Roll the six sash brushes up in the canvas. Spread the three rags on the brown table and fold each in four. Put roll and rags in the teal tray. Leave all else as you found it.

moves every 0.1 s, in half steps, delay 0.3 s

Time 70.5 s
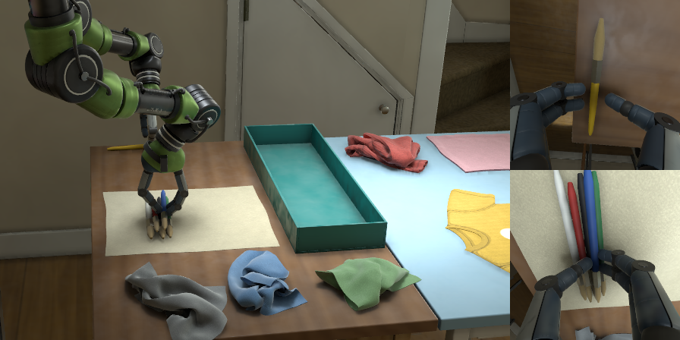C524 R455693633500600500599500515008t500488644i512512646m488512645e419602577 L435695736501600500524499403025t500521629i512480631m488479630e393603684

L498498497
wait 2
L499498498
hold
L499500498
R497500499 L499502498
L499508498
L499512498
R499500498 L497516499501500502500
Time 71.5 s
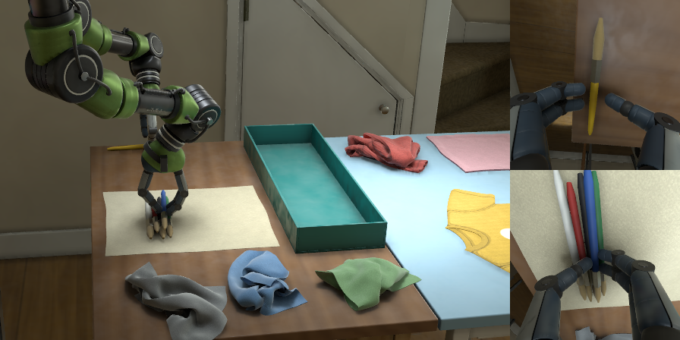C524 R455693633500600500599500514008t500488644i512512646m488512645e419602577 L435695736501600500524499403025t500521629i512480631m488479630e393603684

L497518499
L499518498
L499518498
L499516498
L499512498
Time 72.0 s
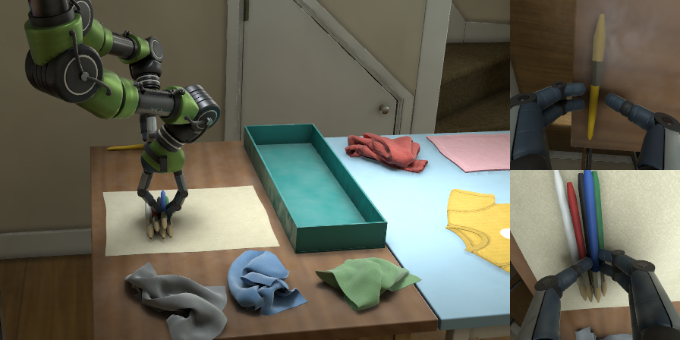C524 R455694633500600500599500514008t500488644i512512646m488512645e419602577 L434698736500600500524500403025t500521629i512480631m488479630e394603686

L499508498500498500500
Lt500500501
hold
Lt500501502
hold
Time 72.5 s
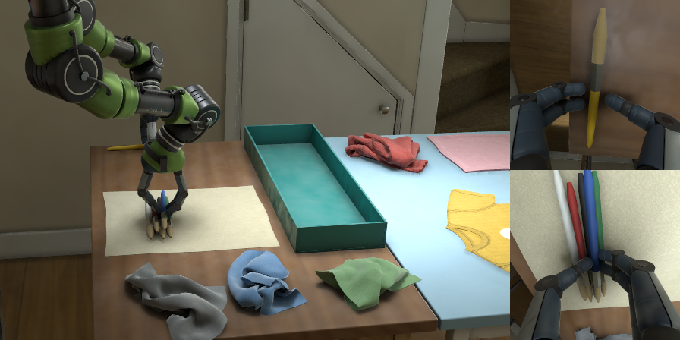C524 R455694633500600500599500514008t500488644i512512646m488512645e419602577 L435702736500600500525500403024t500521628i512480631m488479630e395602688

hold
Rt500502500i500498500m500499500 Lt500496501i500505500m500505500
Rt500499500i500499500m500499500
Rt500498500i500501500m500502500 Lt500496501i500505500m500505500
Rt500497500i500503500m500503500 Lt500496501i500505500m500505500
Lt500496501i500505500m500505500
Rt500498500 Lt500496501i500505500m500505500
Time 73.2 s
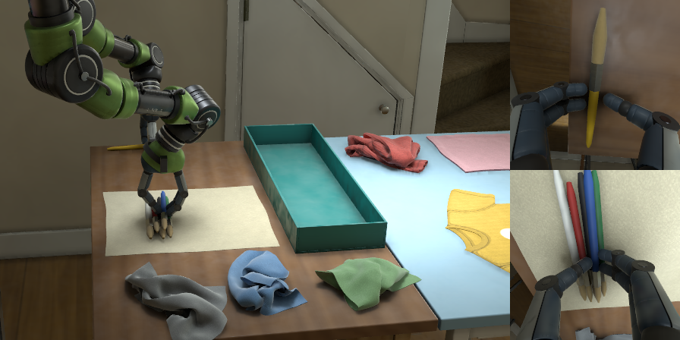C524 R455694633500600500599500514009t500487644i512513646m488513646e419602577 L435702736500600499525499403017t500518629i512483631m488483630e395602688

Lt500501501i500500499m500505500
Lt500499500i500501499m500501499
Lt500497498i500503498m500502498
hold
hold
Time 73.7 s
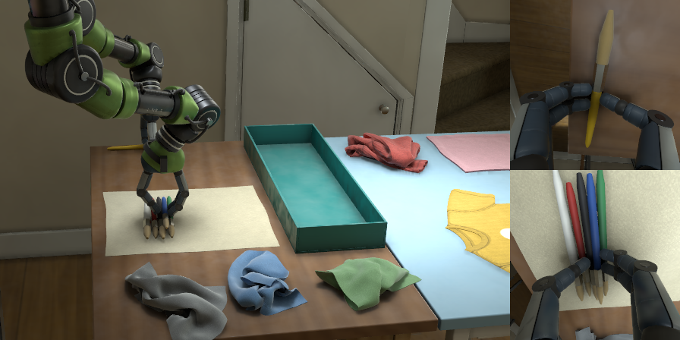C524 R455694633500600500599500514014t500484644i512516646m488516646e419602577 L435701736500600499525499403010t500515629i512487631m488488631e395602688

Lt500497499
hold
hold
hold
hold
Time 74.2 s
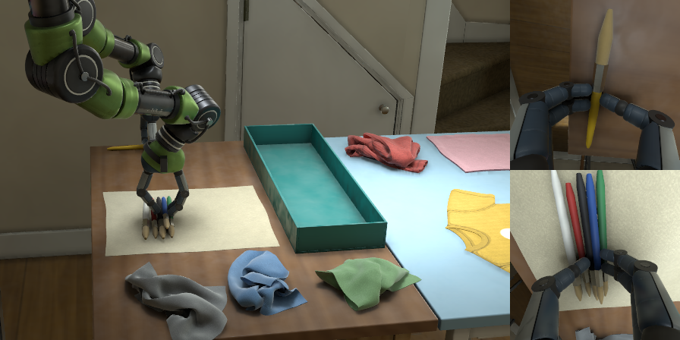C524 R455694633500600500599500514015t500484644i512516646m488516646e419602577 L435702736500600500525500403009t500514628i512488630m488488630e395602688

R497486495 L497494499
R495474487 L497486499
R487464468500498500500t500499500i500501500m500501500 L499480498502502499500
R479462450t500497501i500502500m500502500 L498476497
R474468437 L497476495
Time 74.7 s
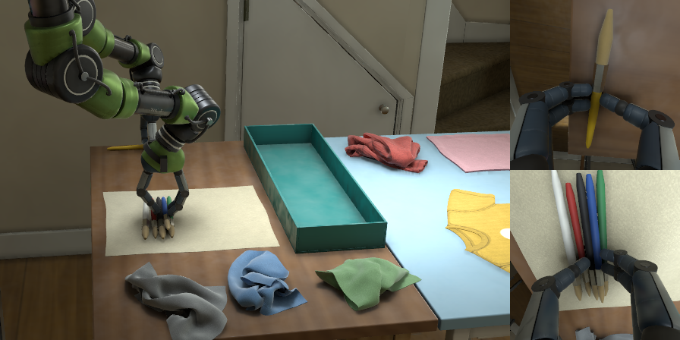C524 R455692633500600500599500515014t500484644i512516646m488516646e418603576 L435701736500600500525500403009t500514628i512488630m488488630e395602687

R472476431500498500500m500502501 L499476494499502498500
R470484427i500501501 L501476490499506498500
R470490427500496500500t500499500 L503478480500514500500
R469494428i500501500 L504478463500524500500
R469498428 L508476445500532500500
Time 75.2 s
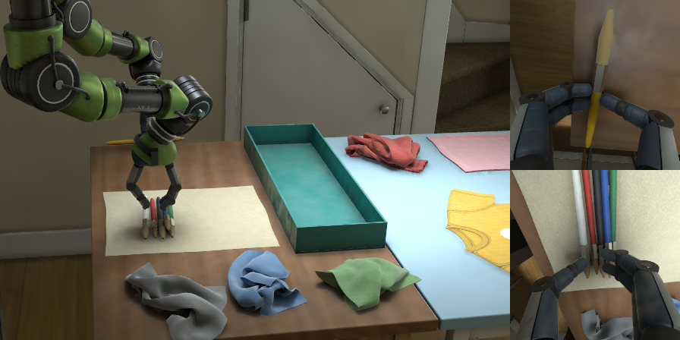C524 R450685621500600501599500516019t500482645i512517646m488518646e407603565 L434697736501600500524500403009t500514628i512488630m488488630e393603684

R468502426497498499500 L510476432500536500500
R466506427 L511480425500536500500
R464510428499498498500 L510484421500538500500
R464514433500498500500 L512486420500538500500
R469516444 L513488417500538500500
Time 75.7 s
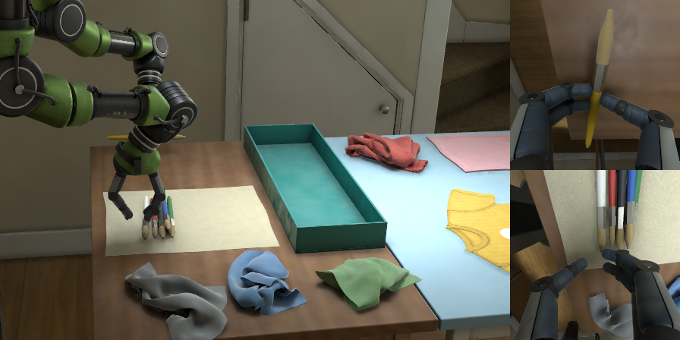C524 R443685605500600500598500518021t500481645i512518646m488519647e396602556 L436692725501600500503500400009t500514628i512488630m488488630e390603676

R476516461 L513488417499538498500
R485510478 L514490414499538498500
L514492414499536498500
L514492414500536500500
L514494414498536501500
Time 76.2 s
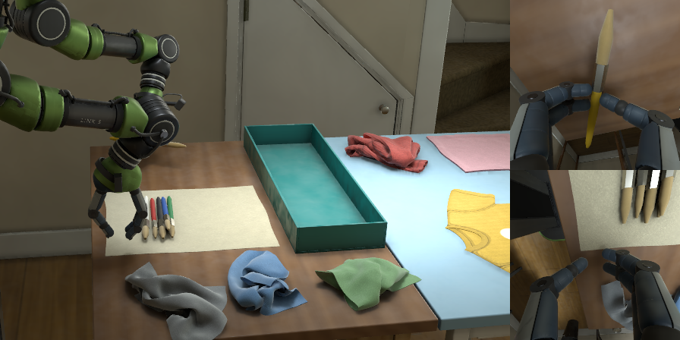C524 R437688592500600501598500519021t500481645i512518646m488519647e387599552 L439689707501600501473501404009t500514628i512488630m488488630e383603670

L514494412498538501500
L514496412497538499500
L514496412499538498500
L514498412499538498500
L514498412497538499500
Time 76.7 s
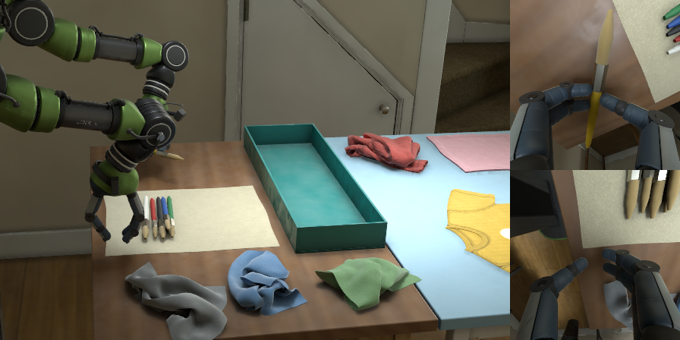C524 R436688592500600500598500519021t500481645i512518646m488519647e387599552 L443687688500600501447501415009t500514628i512488630m488488630e377603671

L516500411498536501500
L516500411498536501500
L515502409498538501500
L515504409497538499500
L517504408497538499500
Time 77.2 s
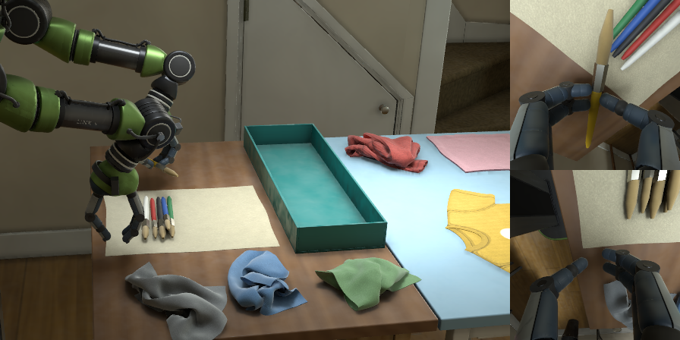C524 R436688592500600500598500519021t500481645i512518646m488519647e387599552 L446687670501600501426501432009t500514628i512488630m488488630e377603674

L517508408497536499500
L517510408500536500500
L517516408500538500500
L514520412498536501500
L513528429498530501500
